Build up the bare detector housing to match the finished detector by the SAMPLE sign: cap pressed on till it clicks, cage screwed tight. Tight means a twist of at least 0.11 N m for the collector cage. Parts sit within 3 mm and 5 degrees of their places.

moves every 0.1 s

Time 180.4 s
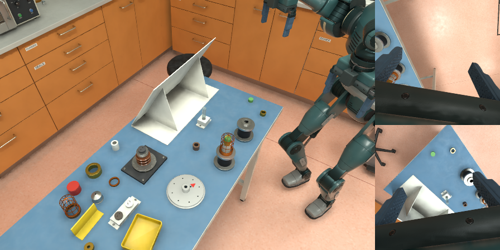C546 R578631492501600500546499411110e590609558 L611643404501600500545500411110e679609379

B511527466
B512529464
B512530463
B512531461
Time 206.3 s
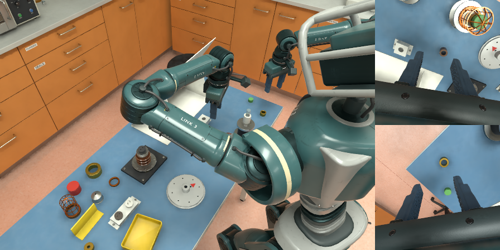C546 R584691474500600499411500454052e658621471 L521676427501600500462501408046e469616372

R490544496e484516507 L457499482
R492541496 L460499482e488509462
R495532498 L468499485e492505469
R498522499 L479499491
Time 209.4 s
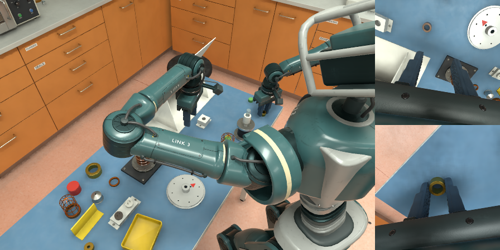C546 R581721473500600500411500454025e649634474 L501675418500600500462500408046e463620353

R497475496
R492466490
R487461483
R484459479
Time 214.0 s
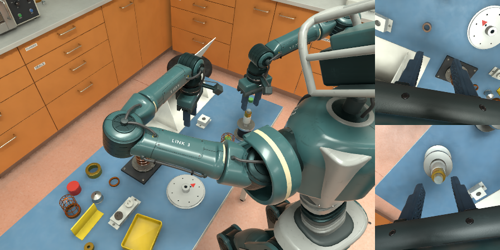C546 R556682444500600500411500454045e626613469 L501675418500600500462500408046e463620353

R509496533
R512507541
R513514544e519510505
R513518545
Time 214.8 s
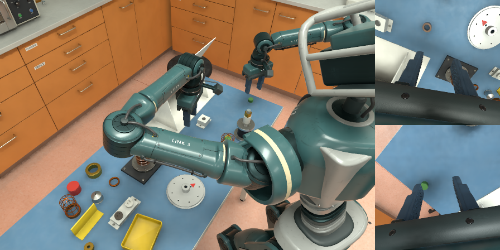C546 R567693480500600500411499453049e640623474 L501675418500600500462500408046e463620353

R511527539
R509528532
R507528525
R504525513
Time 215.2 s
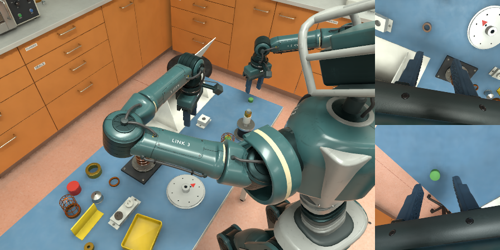C546 R571706494500600500411500454049e641631475 L501675418500600500462500408046e463620353

R501519504e495506501
R500511500
hold
hold
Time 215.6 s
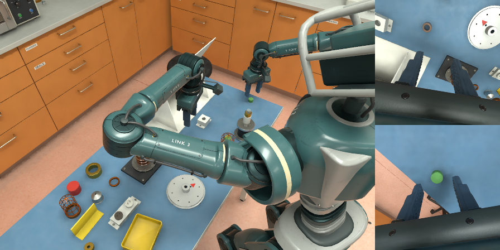C546 R571711495500600500411500453049e640633475 L501675418500600500462500408046e463620353

hold
R500507501
R500514501
R500518501
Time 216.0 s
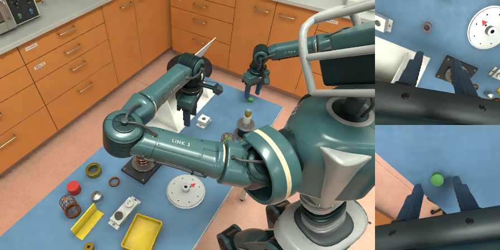C546 R571715495499600500411500454049e640634475 L501675418500600500462500408046e463620353

R500518501
R500515500
R500511500
R500506500
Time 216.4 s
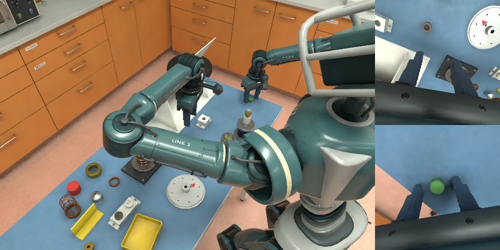C546 R571721496500600500411500454049e638638475 L501675418500600500462500408046e463620353

hold
hold
R500500500500500500460
R500500500500500500460
R500500500500500500460
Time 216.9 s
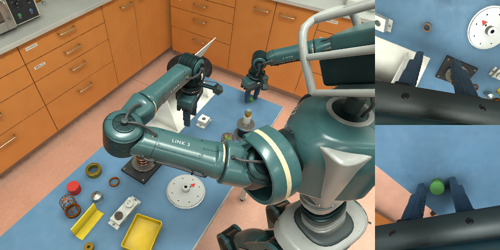C546 R571721496500600500411500454038e638638475 L501675418500600500462500408046e463620353

R500500500500500500461
hold
hold
hold
hold
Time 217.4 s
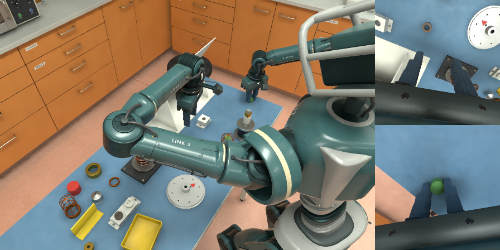C546 R571721496500600500411500454022e638638475 L501675418500600500462500408046e463620353

R500488499
R499475496
R497466487
R494462478
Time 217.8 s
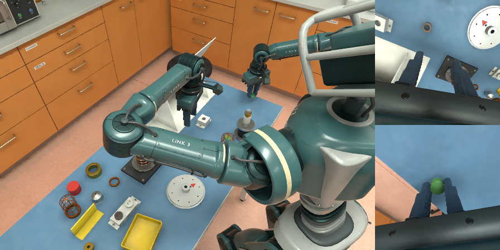C546 R570710492499600501411500454022e640633475 L501675418500600500462500408046e463620353

R492461472
R491463468e496477497
R490464466
R489466464
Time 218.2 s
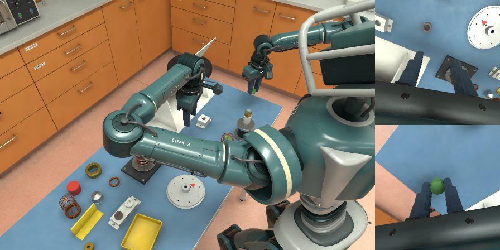C546 R566693477499600501411500454022e640623474 L501675418500600500462500408046e463620353

R489468463
R489468463
R489470462
R489471462e485479492
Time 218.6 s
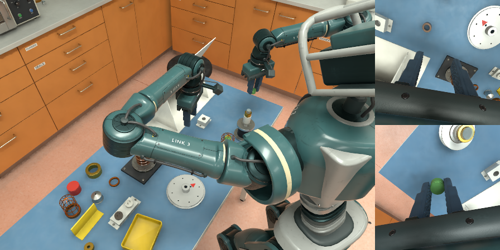C546 R561679460500600500411500454022e636615472 L501675418500600500462500408046e463620353

R489472461
R488475461
R490484465
R493494474
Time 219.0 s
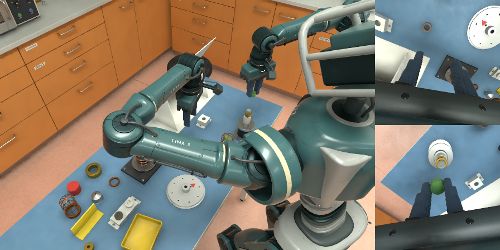C546 R557670445500600500411500454022e629608468 L501675418500600500462500408046e463620353

R495504485
R498512496
R500510500
hold
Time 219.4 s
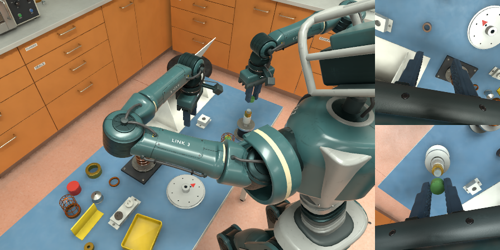C546 R556673442500600500411500454022e626608468 L501675418500600500462500408046e463620353

R500500500
hold
R500502500
R500508500
R500515501
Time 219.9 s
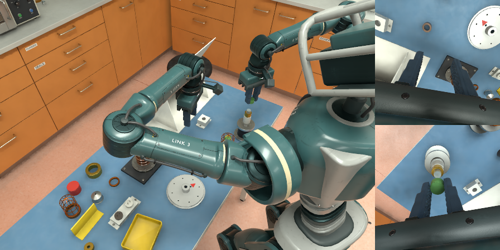C546 R556676442500600500411500454022e626609468 L501675418500600500462500408046e463620353

R499520501
R499522500e496507502
R500517500
R500512500
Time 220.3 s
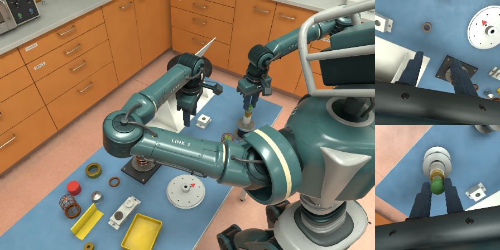C546 R555684442500600500412500453022e624612469 L501675418500600500462500408046e463620353

R500509500
R500507500
R500504500
hold
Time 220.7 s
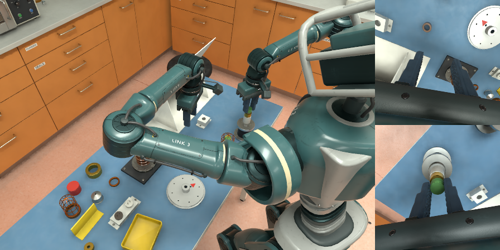C546 R555687442500600500411500454022e624614470 L501675418500600500462500408046e463620353

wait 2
R500503500
R500506500
R500505500
hold
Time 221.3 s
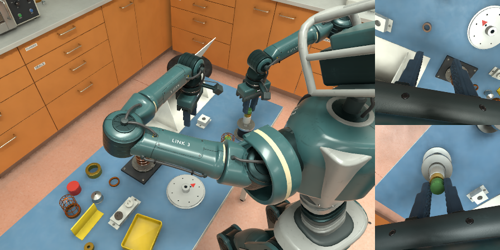C546 R555688442500600500411500454022e623615470 L501675418500600500462500408046e463620353

hold
R500504500
R500507500
R501508500
R500509500
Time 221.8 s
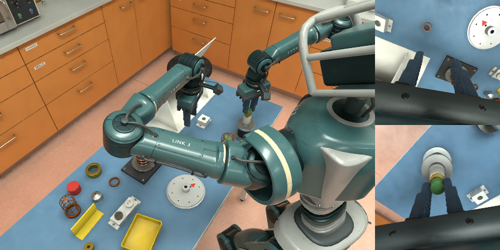C546 R555688442499600500411500454022e623615470 L501675418500600500462500408046e463620353

hold
hold
R500506500
R501502500500500499519
R501501500
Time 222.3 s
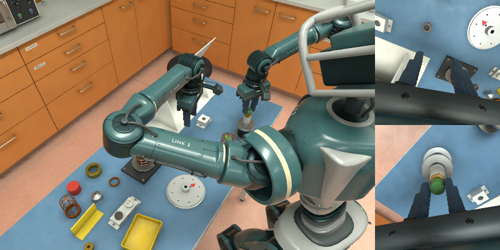C546 R556688442500600501411501454030e623615470 L501675418500600500462500408046e463620353

hold
hold
hold
hold
R500490500 L493501495500496500504
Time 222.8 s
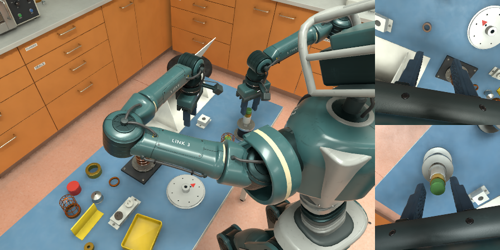C546 R556688442500600500411500454041e623615470 L501675418500600500462500408046e463620353

R501480502 L486502490500490500500
R508477511 L479503486500486500500
R516480522 L474503484500483500500
R523485531e534496502 L472503484500482500500
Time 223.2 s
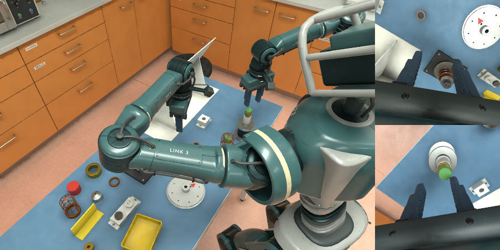C546 R559680447500600500411500453041e630612470 L492676413500600500481500402050e462623344

R528489538e539499502 L471503485500481500505
R530493540e539504502 L470503485500481500500
R530496541500500500500e537508501 L470503485499482500503
R531498541e534508499 L470503484499482500500
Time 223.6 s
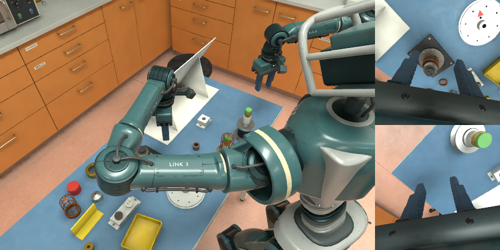C546 R572676465499600500412500453041e647613471 L479677406501600500509500400058e462628333

R531498541e531507497 L470503484500481501500
R529497539e526505496 L471503484500481501500
R527498536 L471504485500482500505
R521499529 L471504484500482500500
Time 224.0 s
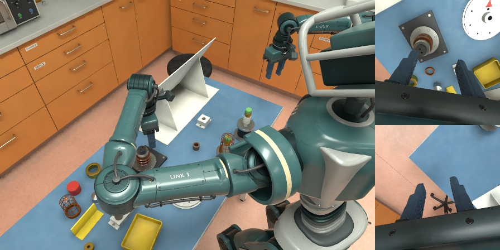C546 R585675482499600500412500453041e659616469 L466679399500600500537500407063e463632324

R514500519 L472504484500482500500
R507499510 L472503483500481500500
R502500503 L471503482499481500505
L472503482499482500500
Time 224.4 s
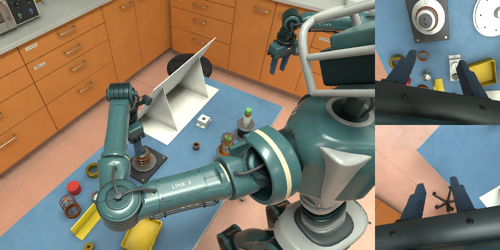C546 R589675487500600500412500453041e662618469 L454680392501600500562500422068e465635318

L473503482500482501500
L473504481500482501500
L474504481500482500505
L474504480500481500500
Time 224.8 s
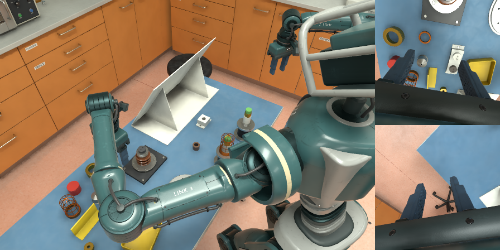C546 R589675487500600500411500453041e662618469 L442682384500600500581500442073e466638313

L475504479500481500500
L475504479500482500500
L475504478500482501500
L477504477500482501500
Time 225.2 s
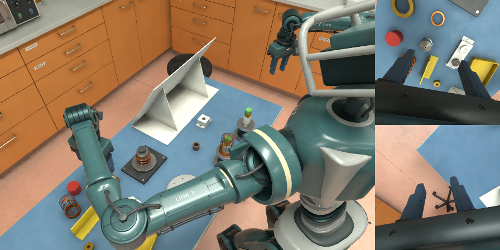C546 R589675487500600500411500453041e662618469 L430683374500600500595500467073e468640310

L477504477500481500504
L477505476500481500500
L479505475499482500500
L480505474499482500497
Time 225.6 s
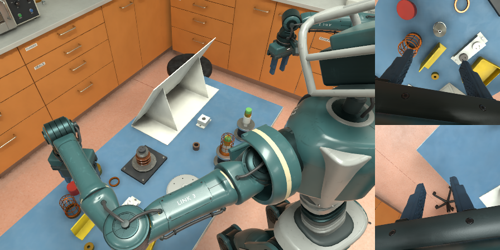C546 R589675487500600500412500453041e662618469 L420685364501600500600499496077e469641307

Re501500500 L481506475500482500500e503506495
L484507478500484501500
L489508483500488501500
L495513490500493500500
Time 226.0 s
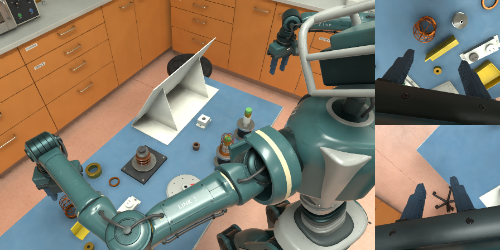C546 R589675487500600500411500453041e662618469 L413688354500600500598500519074e470643305

L498515497
L499510500
L500503500
hold
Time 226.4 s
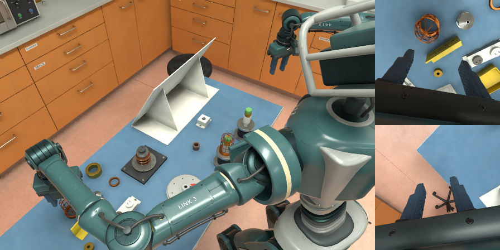C546 R589675487500600500411500453041e662618469 L413693353500600500598500522074e471643305

hold
L493504506
L485508511
L482514513499500500500
